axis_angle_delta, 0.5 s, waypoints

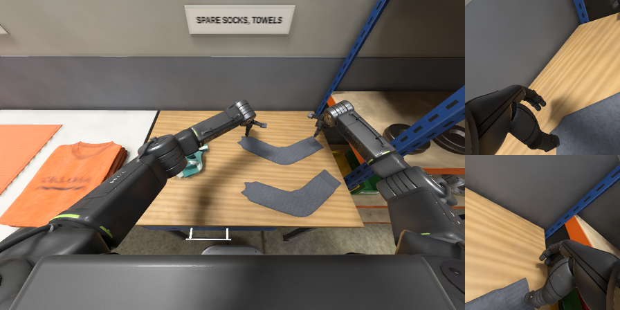R 640 -400 872, 0 0 -100, 89 -46 0, 58, tips 13 4 105, 20 75 105, 5 75 105, -8 34 56, -18 33 50. L 640 -76 872, 0 0 -100, -97 25 0, 53, tips 13 -7 105, 20 -72 106, 5 -72 105, -9 -34 56, -18 -33 51. Base. Head 0 55. Camera 127 -2 1405, 57 0 -82, 0 -100 0

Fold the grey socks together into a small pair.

right position: -0.3 -0.1 -4.2; rotation: -0.20 -0.29 -0.93 0.5; gripper: 5.9; thumb: 0.0 0.0 0.0; index: 0.0 0.0 0.0; middle: 0.0 0.0 0.0; ring: 0.0 0.0 0.0; little: 0.0 0.0 0.0
left position: -0.1 0.1 -4.2; rotation: -0.02 -1.00 -0.05 0.5; gripper: 5.3; thumb: 0.0 0.0 0.0; index: 0.0 0.0 0.0; middle: 0.0 0.0 0.0; ring: 0.0 0.0 0.0; little: 0.1 0.0 -0.1
base: 0.0 0.0 0.0
head: -0.2 0.0
